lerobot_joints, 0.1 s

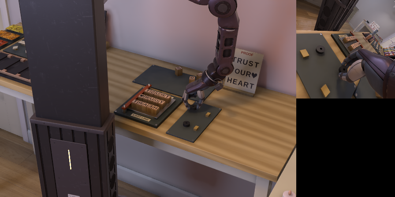R joints 34 69 -114 74 -12 36 19, 166 -363 855, 0 0 -100, -9 100 0, 19, tips 13 23 104, 20 54 105, 5 54 105, -8 34 52, -17 33 47. Torso joints 898. Base. Camera -1359 -616 1858, 81 23 -53, 27 -96 -1
{"j1.pos": 33.6, "j2.pos": 69.1, "j3.pos": -113.9, "j4.pos": 73.9, "j5.pos": -11.9, "j6.pos": 36.2, "j7.pos": 18.9, "grip.pos": 23, "thumb_x.pos": 12.9, "thumb_y.pos": 23.0, "thumb_z.pos": 104.2, "index_x.pos": 19.8, "index_y.pos": 54.4, "index_z.pos": 105.3, "middle_x.pos": 5.0, "middle_y.pos": 54.2, "middle_z.pos": 105.3, "ring_x.pos": -7.9, "ring_y.pos": 33.9, "ring_z.pos": 52.1, "little_x.pos": -17.2, "little_y.pos": 32.8, "little_z.pos": 46.9, "t1.pos": 898.1, "forward.pos": 0.0, "left.pos": 0.0, "turn_left.pos": 0.0}

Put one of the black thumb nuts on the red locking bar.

{"j1.pos": 44.0, "j2.pos": 71.7, "j3.pos": -120.2, "j4.pos": 84.9, "j5.pos": -23.6, "j6.pos": 31.7, "j7.pos": 29.2, "grip.pos": 5, "thumb_x.pos": 13.3, "thumb_y.pos": 32.1, "thumb_z.pos": 101.9, "index_x.pos": 19.1, "index_y.pos": 50.5, "index_z.pos": 104.3, "middle_x.pos": 5.0, "middle_y.pos": 48.7, "middle_z.pos": 103.2, "ring_x.pos": -7.9, "ring_y.pos": 33.8, "ring_z.pos": 50.1, "little_x.pos": -17.2, "little_y.pos": 32.8, "little_z.pos": 45.0, "t1.pos": 898.0, "forward.pos": -0.1, "left.pos": 0.0, "turn_left.pos": 0.0}
